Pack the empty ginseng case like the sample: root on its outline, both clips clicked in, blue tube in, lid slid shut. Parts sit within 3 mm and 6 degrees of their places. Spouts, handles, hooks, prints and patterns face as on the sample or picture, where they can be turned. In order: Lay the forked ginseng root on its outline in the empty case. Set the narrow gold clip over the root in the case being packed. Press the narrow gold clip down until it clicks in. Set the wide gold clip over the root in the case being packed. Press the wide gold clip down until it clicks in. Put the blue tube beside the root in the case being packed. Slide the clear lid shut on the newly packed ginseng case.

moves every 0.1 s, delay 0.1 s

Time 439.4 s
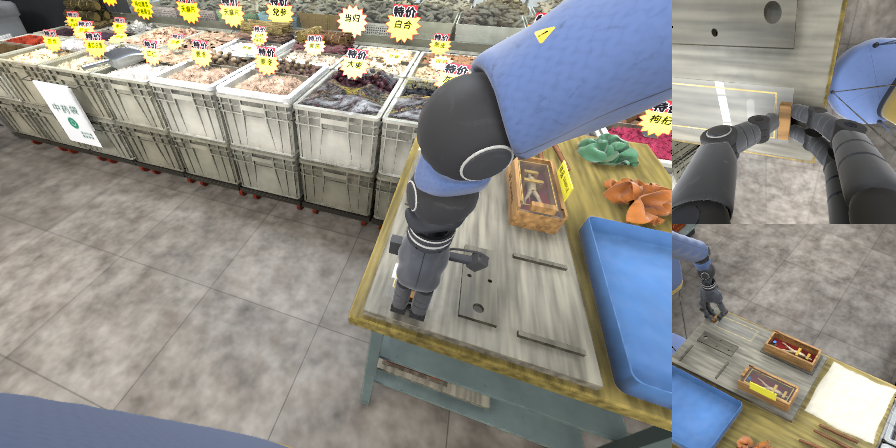C544 R534619328505599515467515407010t500484676i515517677m485516678e606460291

R499490500
R499485500e501491489
R499477501e502486483
R501473508e506488482
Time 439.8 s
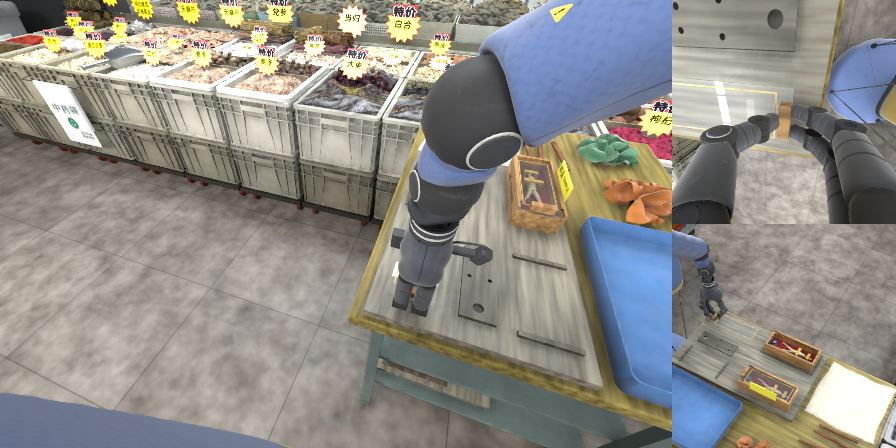C544 R534614328505599515467515407010t500484676i515517677m485516678e606457288

R505476519499500500500e508494487
R507484524e507499494
R506493521e505503500
R503498514500500500500e503503502
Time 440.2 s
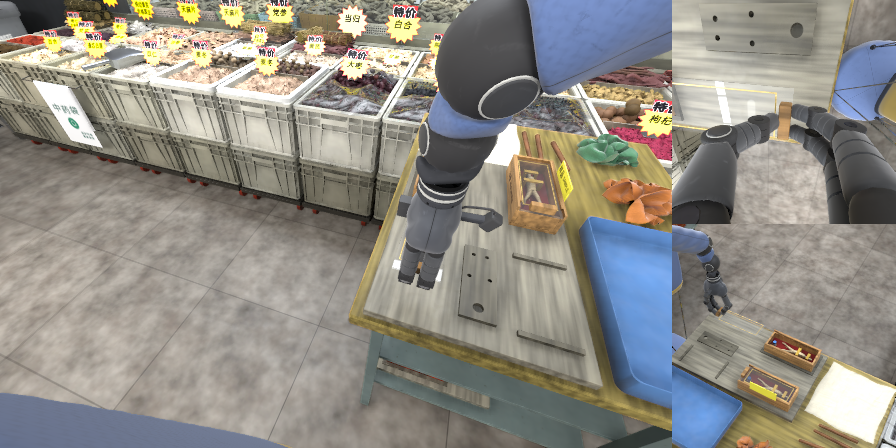C544 R536605335505599514467514407010t500484676i515517677m485516678e609453282

hold
hold
hold
hold
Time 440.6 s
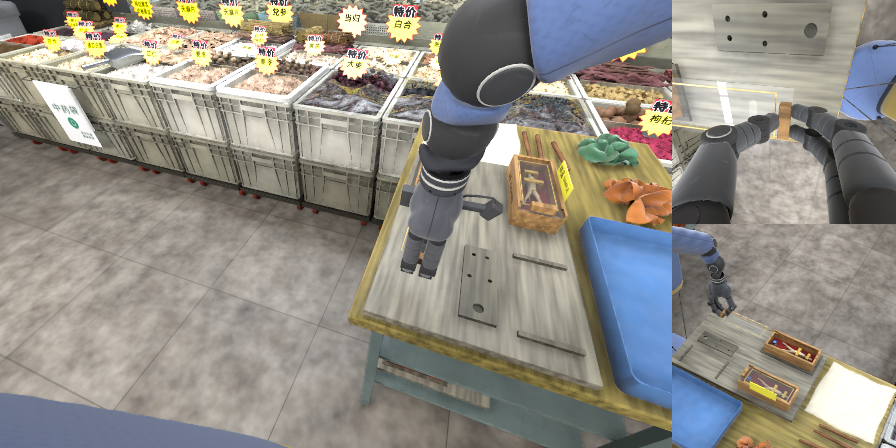C544 R537604339505599513467514407010t500484676i515517677m485516678e609453282

R500500504499499500500
R501501508498499500500
R502502509497500501500
R502501508497499501500
